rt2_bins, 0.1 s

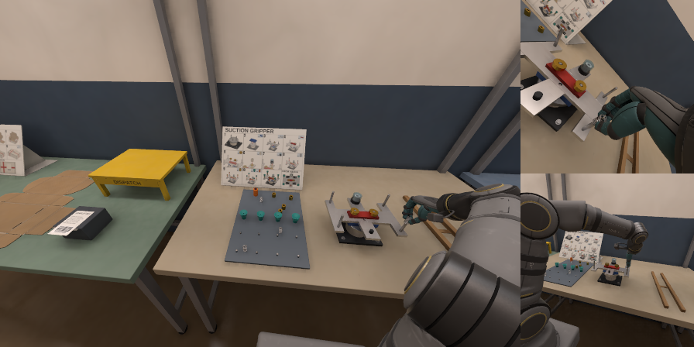R 439 -257 141, 7 0 -100, 100 3 7, 4, tips 14 29 104, 19 48 106, 6 43 105. Base. Camera 27 168 562, 82 9 -57, 11 -99 0

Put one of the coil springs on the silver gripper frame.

0 128 128 126 128 128 128 255 128 128 128 128 128 128 128 128 128 128 128 128
